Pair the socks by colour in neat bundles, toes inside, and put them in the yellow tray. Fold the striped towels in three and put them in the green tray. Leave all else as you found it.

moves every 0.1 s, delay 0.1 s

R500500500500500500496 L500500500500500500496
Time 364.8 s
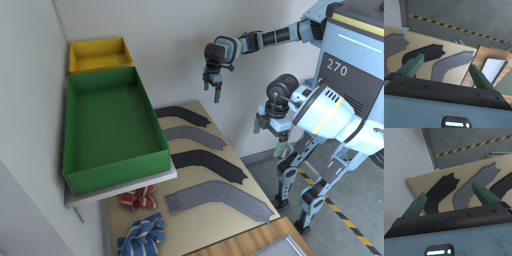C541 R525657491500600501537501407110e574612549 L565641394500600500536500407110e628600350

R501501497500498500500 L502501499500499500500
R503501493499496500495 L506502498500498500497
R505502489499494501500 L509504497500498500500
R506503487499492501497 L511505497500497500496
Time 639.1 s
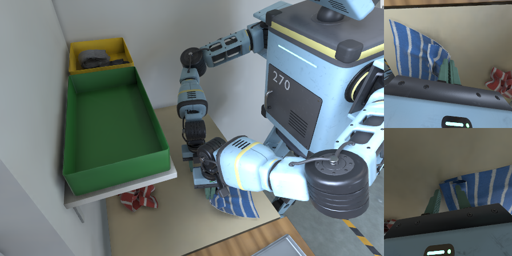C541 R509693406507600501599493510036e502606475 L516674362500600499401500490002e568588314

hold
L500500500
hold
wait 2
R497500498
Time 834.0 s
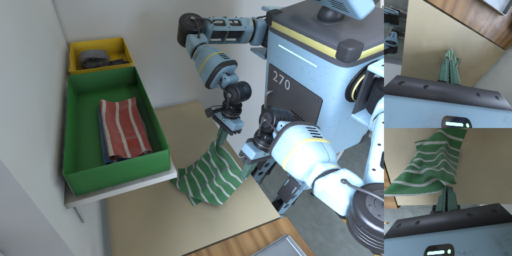C541 R530659410483598493447496584002e499574471 L546655370475596489419473449002e586599302

R514516510500504497500 L514517510502500495500e498509504
R514518509500504497500 L514519510502500495500e498509504
R514519509500503497500 L514520509502500495500
R514520508500503497500 L514520509502500496500
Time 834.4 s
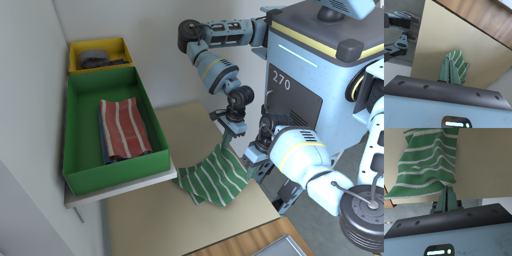C541 R537666415487599495451498587002e499581471 L552663374482598492417481448002e585603305

R513519508500503497500 L514519509502500496500
R513519508501503498500 L514520508502500496500
R514519508501503498500 L514520507502500496500
R514519508500503497500 L514520507501500497500
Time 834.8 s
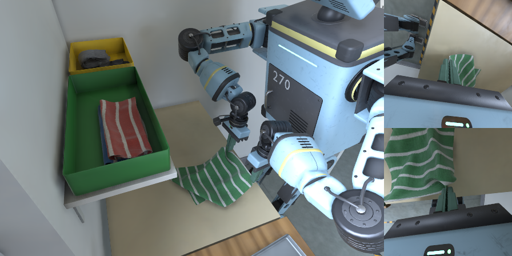C541 R543675418490599496455499589002e499588471 L558672378488599495416487447002e586609306

R513519507500502497500 L514521508501500497500
R513519506500502498500 L513520507501500497500
R513520505501502499500 L513520505501500498500
R512521505500502499500e504516494 L512521505501500499500
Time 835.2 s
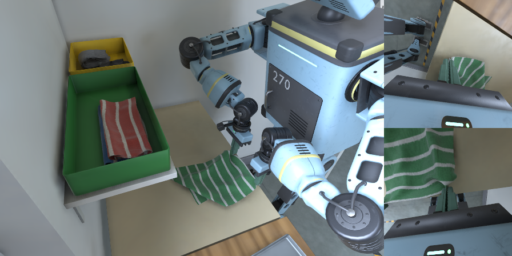C541 R548684421493600497458500591002e501596470 L564682381492600496416491447002e588616309

R512521504e504516495 L512521505501500498500
R510517503500501500500 L510518504
R507513503500501500500 L507513502
L504508501e500501502
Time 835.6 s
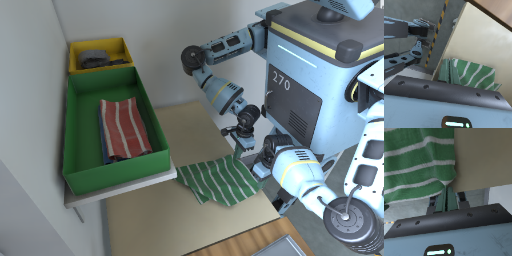C541 R553691423494600497460500591002e503602468 L568690383493600497415493447002e590621310

R501502500
hold
hold
hold
R500500500
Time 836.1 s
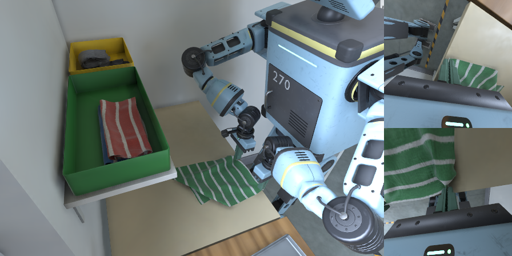C541 R553692423494600497460500591002e503603468 L568690383493600497415493447002e590620310

R500500501500500500513 L500500500500500500510
L499500500500500500508
R499500502500500500523 L499500500500500500510
R499499502 L499499500
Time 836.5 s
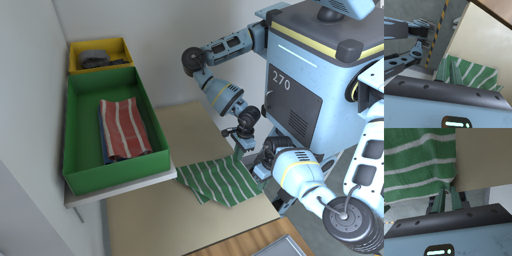C541 R553692424494600497459500591029e503603469 L568690383493600497415493447015e590620310

R499498502500501500503 L499498500500500500508
R499491502500503500500 L500492500500501499500
R499483501500504500500 L501485500500503499503
R500478501500507499500 L501481500500504499500
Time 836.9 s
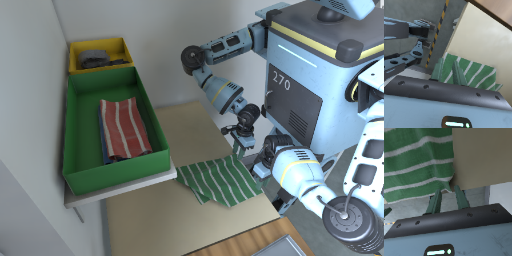C541 R552688424494600497463500593032e502601470 L568687383494600497414493449026e589618310

R500479502500510498500 L501482500500504499500
R498486501500511498500 L499488500500503499500
R497494500500511499503 L497495500
R496498500500511500500 L496498499501501499500
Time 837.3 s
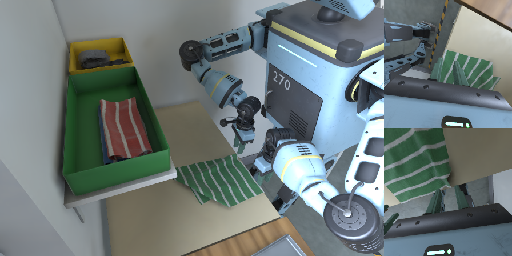C541 R552681425496600498478501598032e500598473 L568681383495600497412494453026e587616309

R496499500500512500500 L496498499501502499503
R494498499500514499500 L495498499500502499500
R492498498500517499500 L493498498500502499500
R491498499499519499500 L491498498
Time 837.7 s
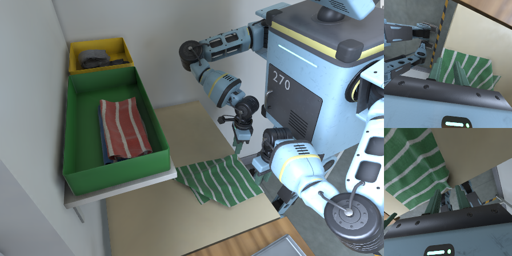C541 R549681424496600499500501600035e500600476 L565680382497600498411496455029e587614308

R491499499499519499500 L491499497500501499500
R491499499500517500500 L492499498500502499500
R492499498500515500500 L492499498
R493499498500515499500 L492499498500501500500
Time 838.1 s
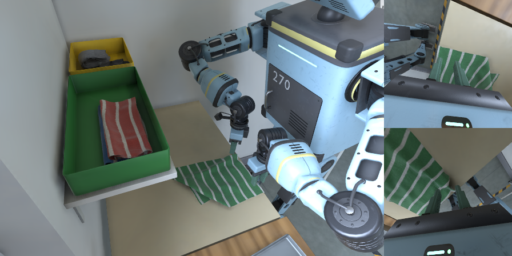C541 R545680423497600499527501596035e500601480 L562680381498600499410497457029e585612308

R492499498500515499500 L493499498
R492499499500515500500 L493499498500501500500
R493499499499514500500 L492499498
R493499498499514499500 L492500498501501499500
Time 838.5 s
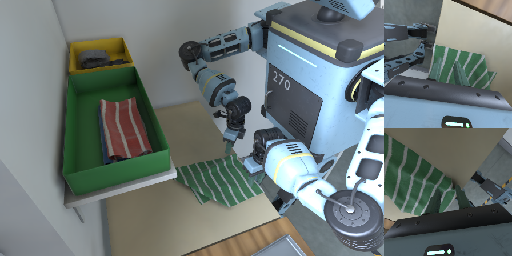C541 R542680423497600500548501588035e500603483 L558679380498600499409497458029e585611308

R492500498500514499500 L493500498
R492500498500514500500 L493499498500501500500
R493499499500514500500 L493499498500502500503
R493499499500514499500 L493499498
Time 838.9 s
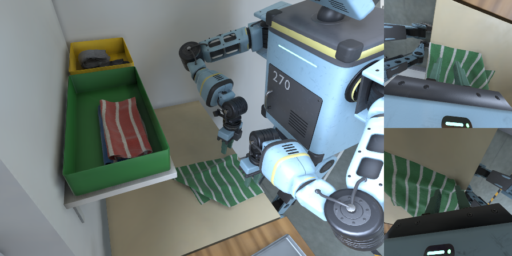C541 R539679422498600500566501575035e501604485 L555679379499600499408499460031e584610308

R492500499499514499500e500499504 L492500498
R492500498499515500500 L491500498500501500500
R492499498500516500500 L491499498
R492499498500516499500 L492499498500501499500
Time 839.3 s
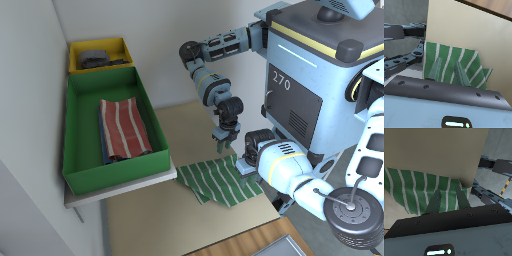C541 R535679421499600500581501558035e501604486 L551679378499600500408499462032e583609308

R491499498500516499500 L492500498500501499503
R492500499500514499500 L492500498
R493500498499512500500 L493500498
R496500499499507500500 L497500499500501500500
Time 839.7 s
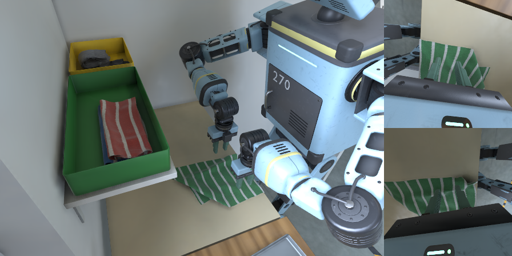C541 R532679420500600500592500539035e501606488 L548679377500600500407500462035e582608309

R499500500500502500500
L500500500
hold
L499501499
R501506498 L499506498e499499500
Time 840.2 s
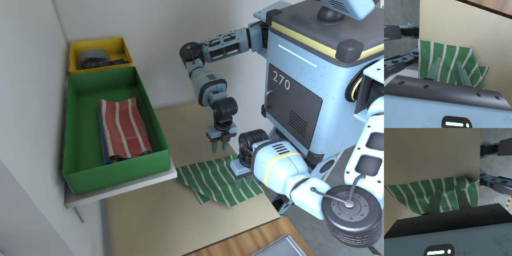C541 R531679420500600500593500537035e501606488 L548679377500600500407500463035e582608309

R502512497 L499511497
R503517497 L498516497500500501500
R503520497 L497518497
R503521498 L498519497
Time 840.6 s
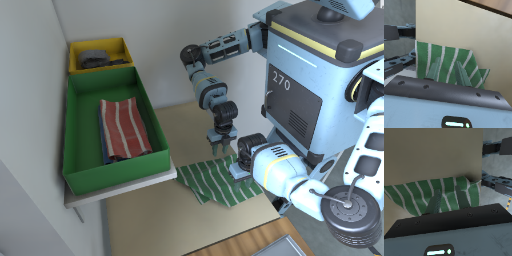C541 R532685419500600500593500537035e503610486 L547684376499600499407499463035e583610309

R501518498 L499517498499500501500
R501517499 L499516499
R501516500 L500515500
R500513500 L500513500
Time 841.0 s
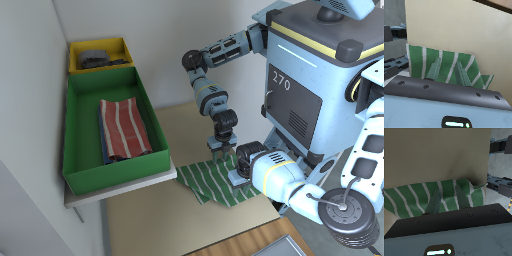C541 R533693418500600500593500537035e505614485 L546692375498600498407498463035e583614311

R499509500 L500509500
R500505500500500500497 L500505500
R500504501500500500508 L500503500500500500497
L500503500500500500496
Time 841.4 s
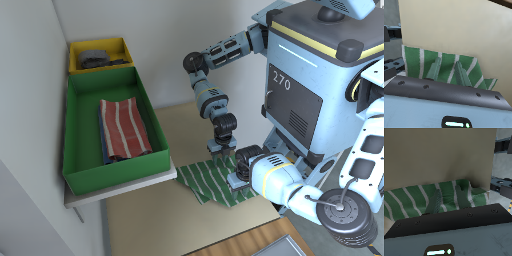C541 R533695418500600500593500537032e505615485 L546694375498600499407498463034e583615311

hold
L499503499500500500503
hold
hold
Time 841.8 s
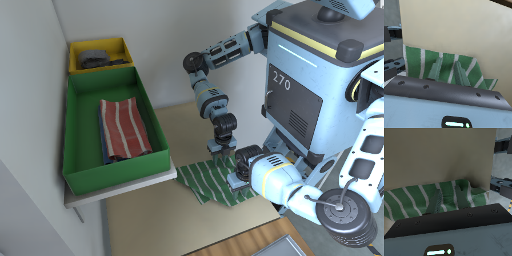C541 R533695418500600500593500537033e505615485 L546694375499600499407499463034e583615311

hold
hold
R499504501500501500495 L500503499500499501494
hold
L500503499500500500500
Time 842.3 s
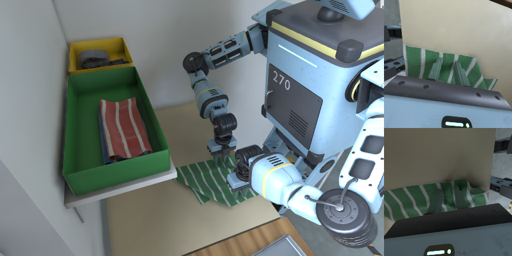C541 R533695418500600500593500537028e505615485 L547694375498600499407498463028e583615311

hold
R500504500500500500495 L499503499500500500495
hold
R499504501500500500495 L500503499500500501495
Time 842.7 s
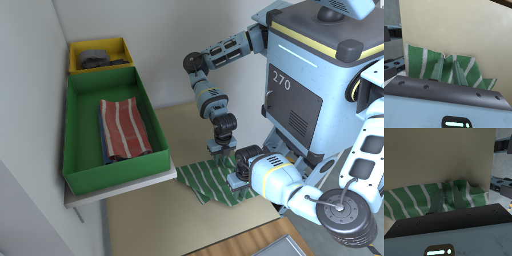C541 R533695418500600500593500537023e505615485 L546694375499600499407499463023e583615311

hold
hold
R500504501500500500495 L500503499500500500495
hold
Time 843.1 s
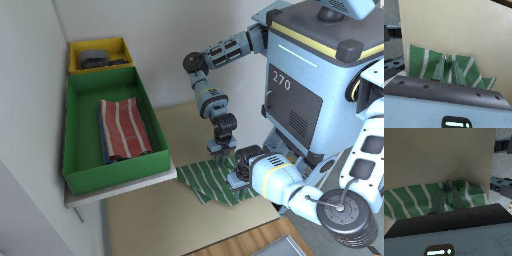C541 R533695418500600500593500537014e505615485 L546694375498600499407498463014e584615311

hold
hold
R499504501500500500496 L500503499500500500495
hold
hold
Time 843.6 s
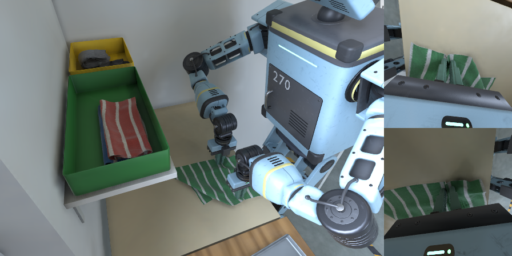C541 R533695418500600500593500537010e505615485 L546694375498600499407498463008e584615311

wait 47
R500504501500500500497 L500503499500500500497
R500504501500500500497
hold
L500503499500500500505
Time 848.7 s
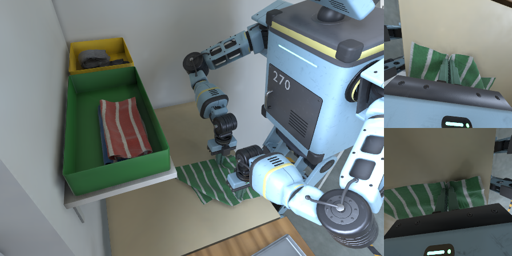C541 R533695418500600500593500537005e505615485 L546694375498600499407498463002e584615311

R499504501500500500495 L500503499500500500495
hold
hold
hold
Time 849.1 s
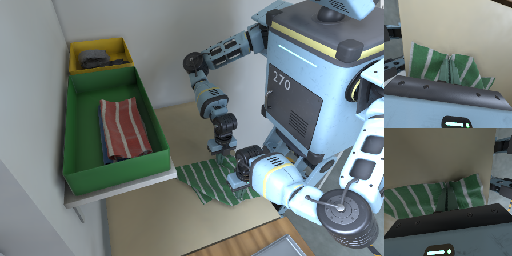C541 R533695418500600500593500537002e505615485 L546694375498600499407498463002e584615311

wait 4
R497498500500501501500 L499497498499500501500
R495491499499501503500e496492500 L498490497499500502500
R492483498498500504500 L496483497499500503500
R491478498498500505500 L495478497498500504500
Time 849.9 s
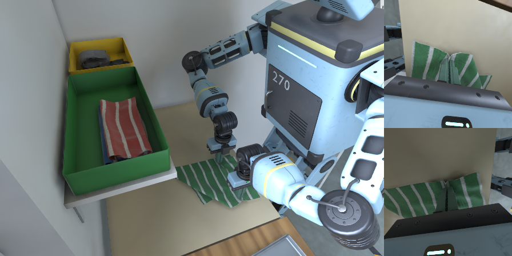C541 R531692418496600498593504537002e503612486 L545690374495600498407495463002e584613310

R490475498498500505500 L494475497498500505500
R488473497498500506500 L493473496498500505500e497484495
R487472497498500507500 L492473496498500506500
R487472497498500507500 L490473496498500506500
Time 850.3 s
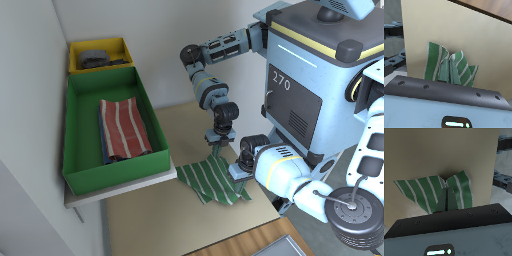C541 R526680416487599495592514536002e501606487 L542678372487599495408486464002e583607307

R485473496498500507500 L488473496497500506500
R483473496497500507500 L485473495497500507500
R480473495497500508500 L481473494497500508500
R477472494497500509500e495479501 L477472494497500509500
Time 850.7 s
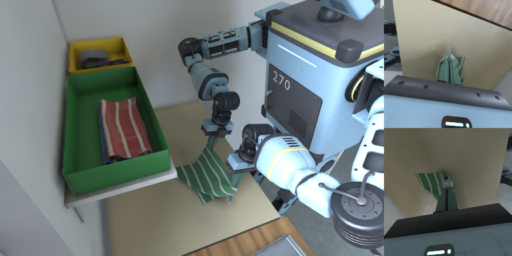C541 R518667414476597490590526535002e499599488 L536666370476597490410474464002e582601306

R475470493497500509500 L475471493496500509500
R475469493497500510500 L474470493496500510500
R475468494496500511500 L474469493496500511500e494482500
R477467494496500510500 L475467494496500511500
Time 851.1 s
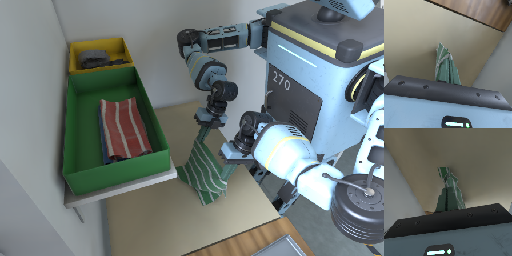C541 R507653411462591485585541534002e497590488 L525652367462591485415459466002e579594305

R479466495496500510500 L477466495496500510500
R482465495496500511500 L480466496496500510500
R485464496496500511500 L484464496496500511500
R487461497496500511500e500478502 L487461497496500512500
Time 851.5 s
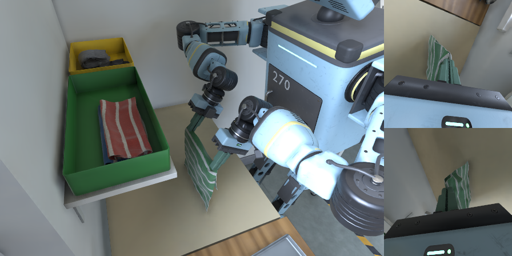C541 R499638408448583479577556531002e497582490 L516636365448583479423444470002e577587306

R489460498496500511500e500477502 L489460497496500511500
R490458499496501512500e501478501 L489458498496500511500
R491458499496501512500e501479501 L490459498495500511500
R491456498496500511500 L490456498495500512500
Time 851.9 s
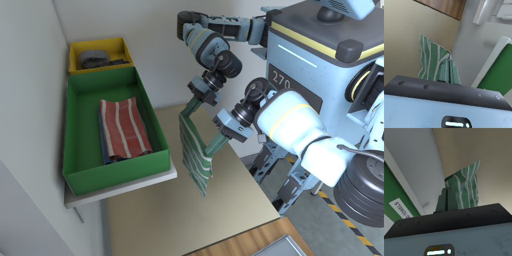C541 R494619408435571474566570526002e497572491 L511617363435571474434430474002e577578306

R492458499497500510500 L492458498496500511500e500479501
R493457499497500509500 L492458499497500509500
R493459499497500508500 L493459499497500508500
R494462499497500507500 L493462499497500507500
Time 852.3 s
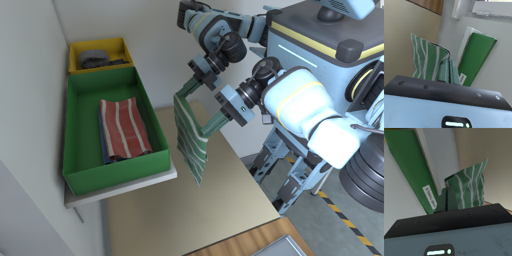C541 R491600407426560470556580522002e498563492 L508599363426560470444420478002e577569307

R494462499498500507500 L493462499498500507500
R495462499498500506500e505480503 L494463499498500506500
R495463499498500506500e506479504 L495463499498500505500
R496463500498500505500 L495463499498500505500
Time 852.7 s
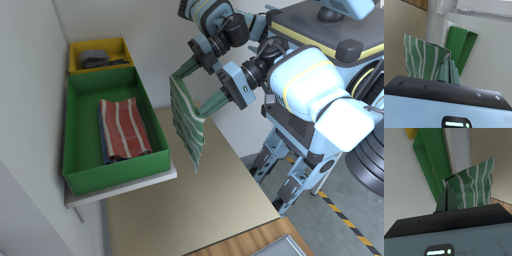C541 R489583406421552468548585519002e500555494 L506582362421552468451415481002e577562308

R495463500498500505500 L495463500498500505500
R494463499498500505500 L494463499498500505500e503481504
R494462499498500504500 L493462499498500505500
R494460499499500504500 L493460499499500504500
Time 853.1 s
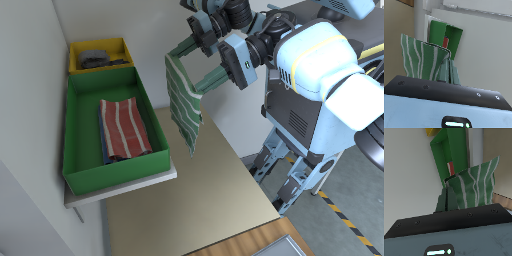C541 R486567406418546467543589517002e503548495 L503565362417545467458411484002e578554310

R492456499499500504500 L491456499499500504500
R490452498499500503500 L489452498499500504500
R488450498498500503500e510480500 L487450498499500503500
R486451497498500503500 L485450497499500503500
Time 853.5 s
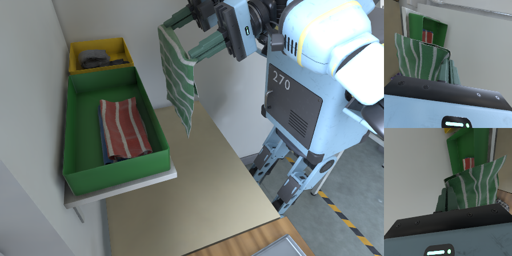C541 R481546405415541466539591515002e506540495 L499544361415541466462409485002e578546313

R484459496499500503500 L483458496498500504500
R482470494499500503500 L481470494e498489509
R477482492500500501500 L476482492500500500500e496492509
R472492490501499498500 L472492490501500498500
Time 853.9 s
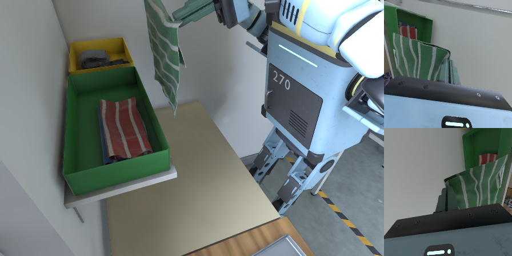C541 R473532402414539466536592514002e508536492 L490530358415539465464408486002e577540318

R468497488501499495500 L469497489502500496500
R467497488502500495500 L467498488502500495500
R472499489502500495500 L471499489502500495500
R479502492502500494500 L478501492502500494500
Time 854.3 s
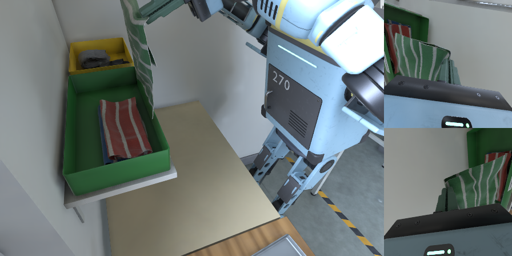C541 R460531397418547467544588517002e508537485 L477529353418547467457412483002e571541324

R487509495503500492500 L488508496503500492500
R494517498503500491500e500500491 L494516498504500491500
R497520499503500491500 L497520498503500492500
R499517499503500493500 L499518499502500493500
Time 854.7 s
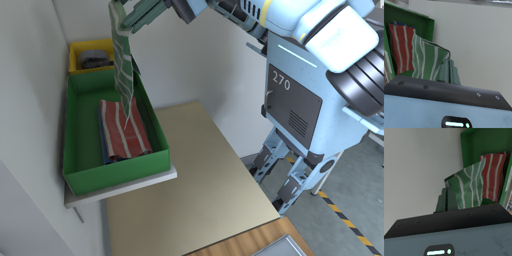C541 R456536396424558470554581521002e508538480 L473535352424558470446419479002e568542327

R500512499502500496500 L500511500
R500504500 L500504500501500498500
hold
hold
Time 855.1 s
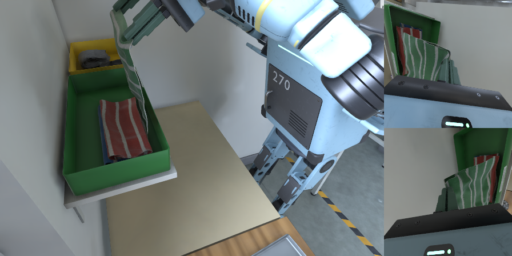C541 R456539395426561471557579523002e507539480 L473538351427562471443421477002e567543327

R500500500500500499500
hold
hold
hold
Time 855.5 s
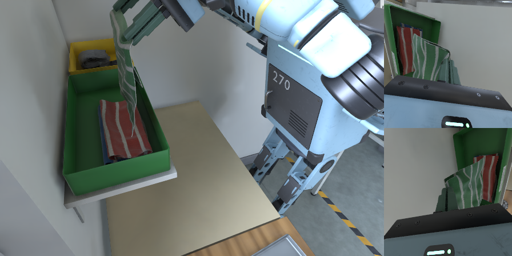C541 R456539395427562471558579523002e507539480 L473538351427562471443421477002e567543327

hold
hold
hold
hold
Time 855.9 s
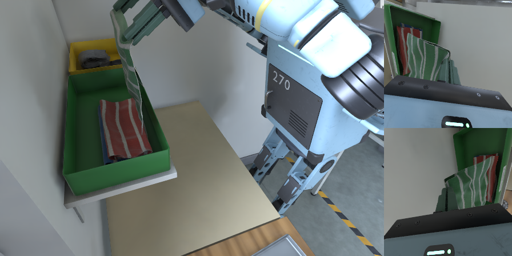C541 R456539395427562471558579523002e507539480 L473538351427562471443421477002e567543327

hold
hold
hold
hold
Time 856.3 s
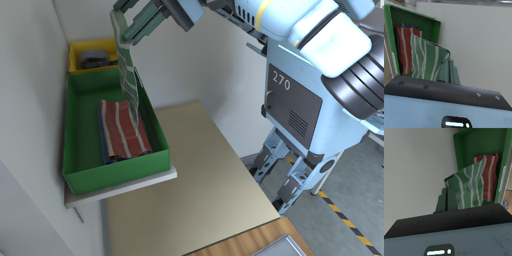C541 R456539395427562471558579523002e507539480 L473538351427562471443421477002e567543327

hold
hold
hold
hold
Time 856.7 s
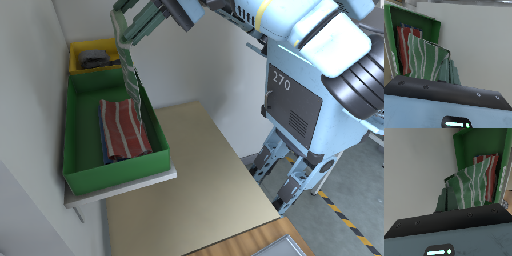C541 R456539395427562471558579523002e507539480 L473538351427562471443421477002e567543327

hold
hold
hold
hold
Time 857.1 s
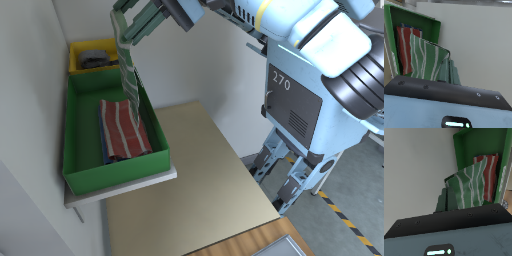C541 R456539395427562471558579523002e507539480 L473538351427562471443421477002e567543327

R502505500 L502504500
R504510500 L505509500500500499500
R505514499501500499500 L505514499
R505515499501500498500 L505516499501500498500
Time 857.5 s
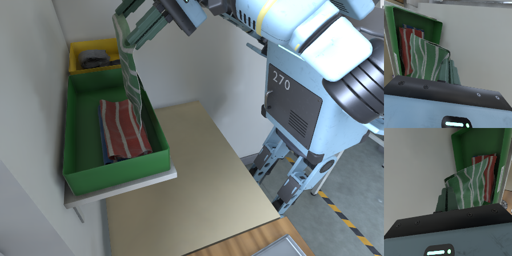C541 R457543395427562471558578523002e506541480 L474541351427562470442422477002e568544325

R504517499501500498500 L504517499
R501519500501500498500 L502518499501500498500e503505493
R495519498501500498500 L495519497501500498500
R488519495500500497500 L488518496501500498500
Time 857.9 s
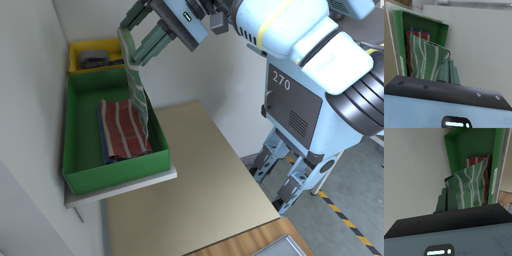C541 R457551395429565472560576524002e505544481 L475549351429564471440423476002e568547322

R482520492500500497500 L481519493501500497500
R478519491501500498500 L478519492
R479518492501500498500 L479518492500500498500
R482516493 L482517493501500498500
